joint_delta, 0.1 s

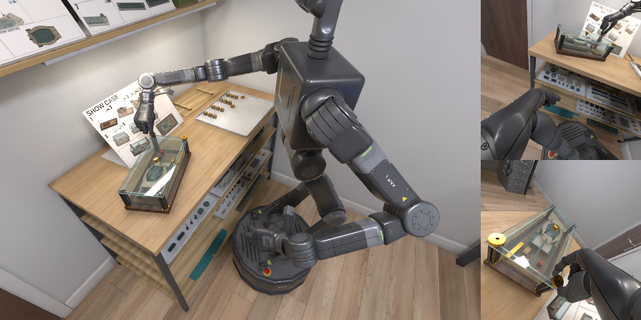R joints 66 28 -58 44 99 -74 -75, 595 -209 129, 3 4 -100, 19 98 4, 3, tips 3 33 124, 28 57 125, 7 45 69, -10 41 62, -22 41 55. L joints -51 27 27 123 86 -63 -6, 153 258 54, -21 -72 -66, -97 9 21, 96, tips 15 12 123, 21 -106 124, 4 -106 125, -13 -107 122, -28 -104 102. Torso joints 395. Base. Camera 286 685 804, -8 -71 -70, -99 10 1

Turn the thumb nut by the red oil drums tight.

R500500500501500500501497t513510498i493489495m500500499r500500500l500500500 B500500500
